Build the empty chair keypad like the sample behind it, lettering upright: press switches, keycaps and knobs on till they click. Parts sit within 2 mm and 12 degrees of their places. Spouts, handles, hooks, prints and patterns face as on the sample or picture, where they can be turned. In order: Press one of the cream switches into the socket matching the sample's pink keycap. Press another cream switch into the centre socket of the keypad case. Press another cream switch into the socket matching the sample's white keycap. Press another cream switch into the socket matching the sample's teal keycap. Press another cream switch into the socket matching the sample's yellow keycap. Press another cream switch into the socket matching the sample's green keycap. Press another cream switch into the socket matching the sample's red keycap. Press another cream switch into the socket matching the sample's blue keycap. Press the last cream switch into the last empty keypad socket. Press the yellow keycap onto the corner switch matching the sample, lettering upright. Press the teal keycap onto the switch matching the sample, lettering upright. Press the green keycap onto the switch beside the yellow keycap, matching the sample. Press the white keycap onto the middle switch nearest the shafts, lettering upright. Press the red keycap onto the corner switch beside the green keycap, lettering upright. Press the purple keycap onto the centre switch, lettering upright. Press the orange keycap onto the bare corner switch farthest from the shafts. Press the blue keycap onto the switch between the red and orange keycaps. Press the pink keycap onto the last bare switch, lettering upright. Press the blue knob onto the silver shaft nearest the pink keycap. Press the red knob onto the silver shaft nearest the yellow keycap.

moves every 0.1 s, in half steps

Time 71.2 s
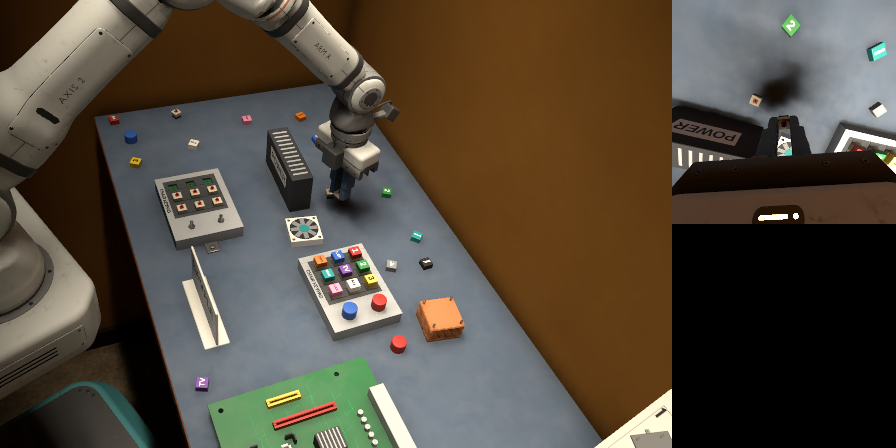C546 R528703472500600500570500428014e467584436

R456424507500460500500
R438430507500454500500
R421450511499450502500
R408470513499450502500
R403492514499450502500
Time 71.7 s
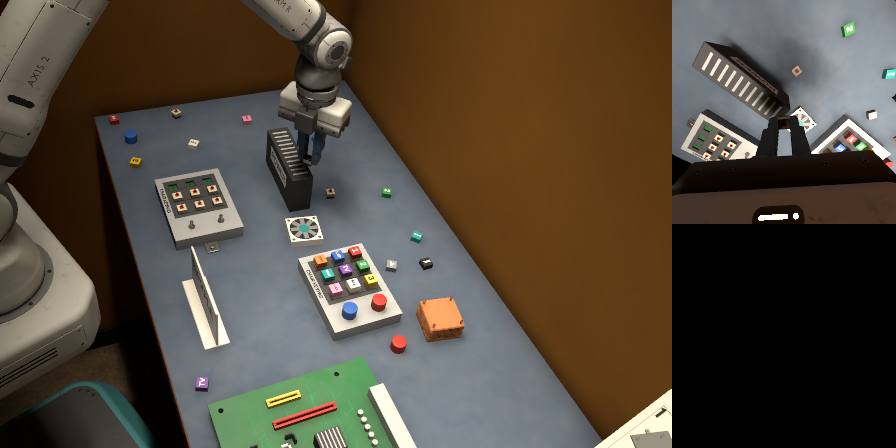C546 R511687475500600500593500464014e451571433

R403506514500450500500
R404518513502450501500
R406526514502450501500
R408534513499450502500
R411538512499454502500
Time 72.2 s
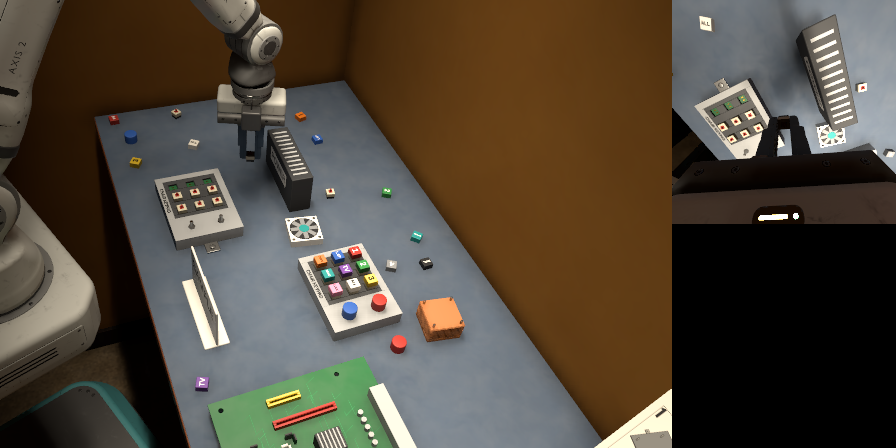C546 R485693479500600500599500510014e440566435

R421540511500460500500
R432540508502466501500
R449540507502474501500
R466538506500482500500
R482532503
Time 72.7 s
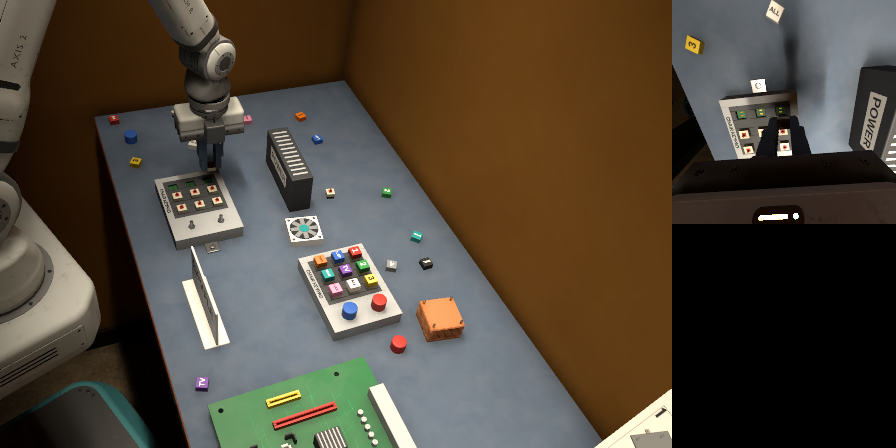C546 R468704481500600500592500538014e437567441

R493522500
R498512499
hold
hold
hold
R501506498
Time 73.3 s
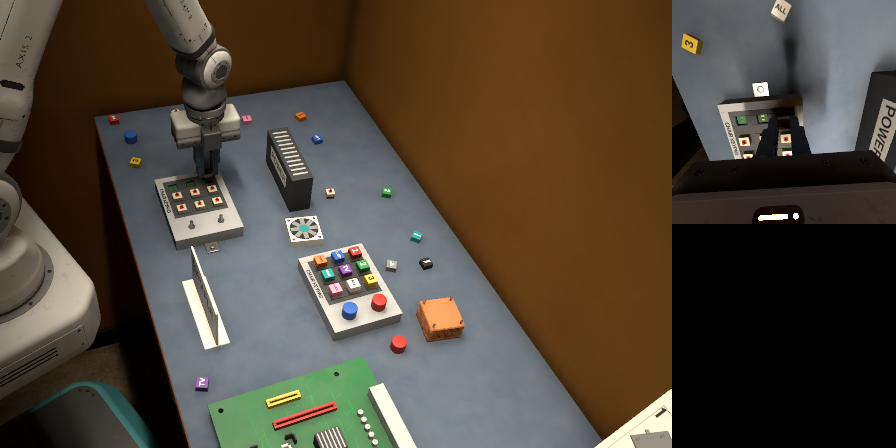C546 R468707481500600500592500539014e438569443

R501514498
R500520500
R500520500
R500512500
hold
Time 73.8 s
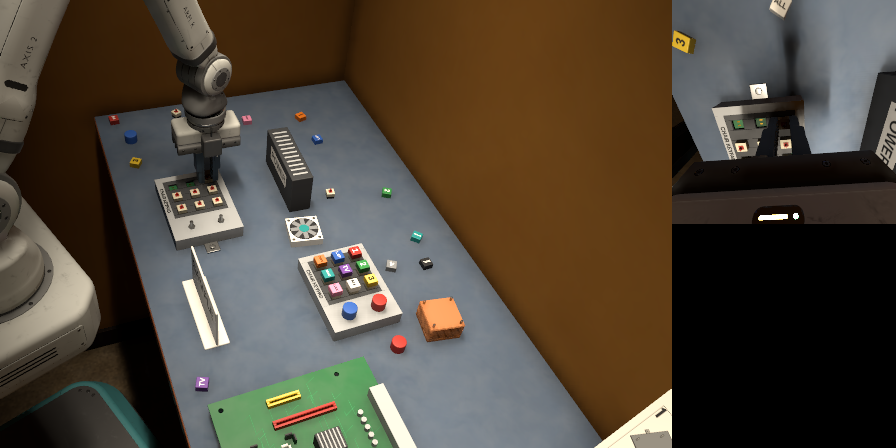C546 R468710481501600500592499539014e440571445

R500506500
hold
hold
R500512500
R500516500
R500522500
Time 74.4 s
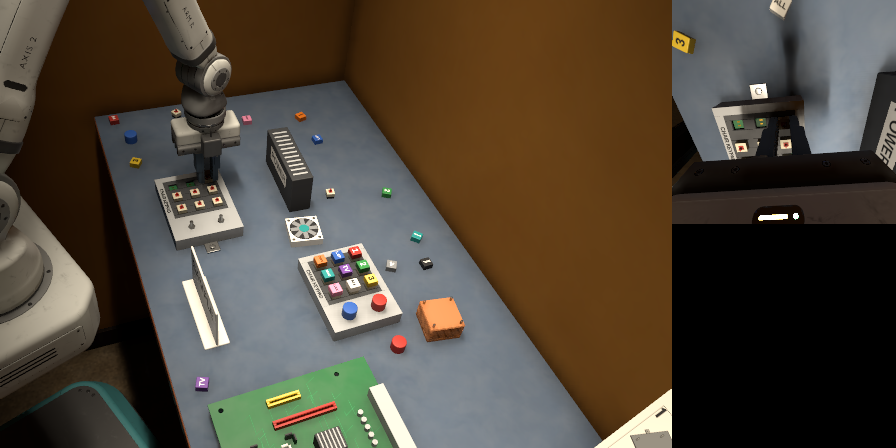C546 R468710481501600500592499539014e440571445

R500526500
hold
hold
R500510500
R500500500
R500496500
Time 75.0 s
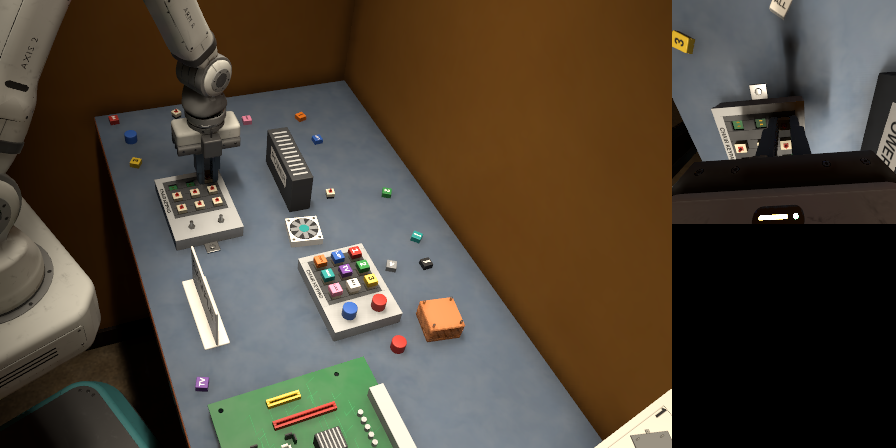C546 R468711481500600500592500539014e440571445

hold
hold
R500496500500500500510
R500496500500500500508
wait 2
R500494500
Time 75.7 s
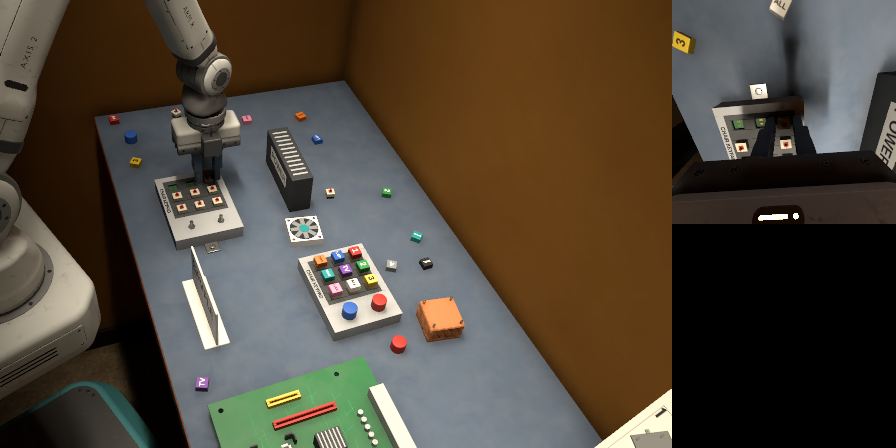C546 R468710481501600500592500539022e439571445

R500482500
R500466500
R503454499500502500500
R513442501500504500508
R526430504499506502500
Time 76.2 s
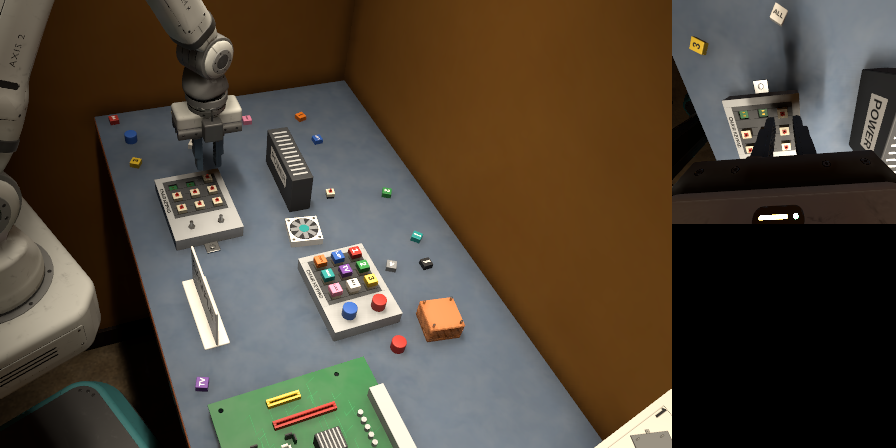C546 R469700481501600500593499537024e435566439

R545426506499506502500
R565432508500508500500
R582448511500508500500
R592466510500506500500
R598484512500506500500
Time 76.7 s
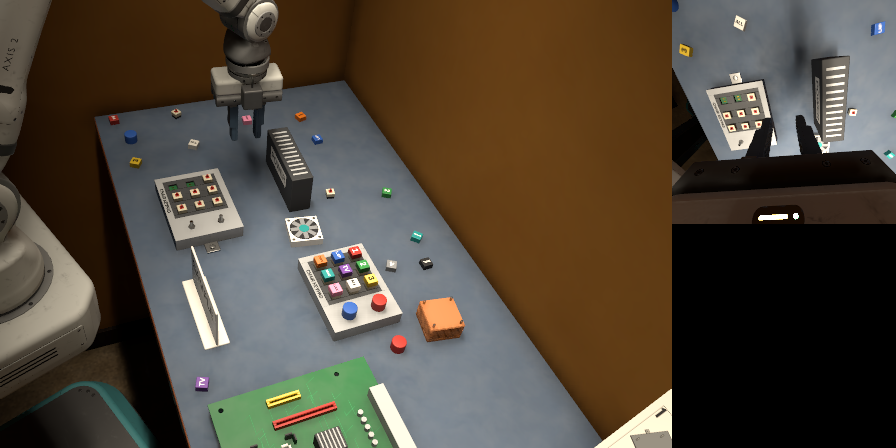C546 R487684483500600500595500532030e438565434

R601498511500506500500
R600514513500506500500
R598530512501506498500
R591544512499508497500
R581558509499508497500
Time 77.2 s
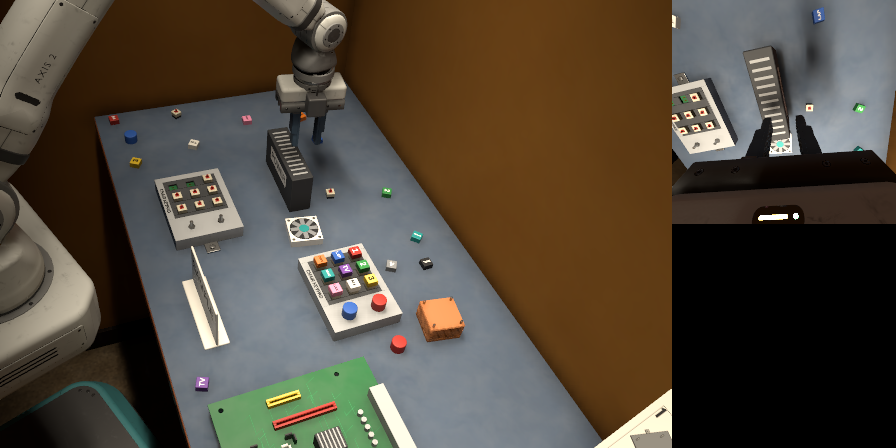C546 R513689487500600500597500526030e455576440

R565568508500506500500
R546570504500506500500
R528564503501506498500
R513554501501504498500
R504536500501504498500
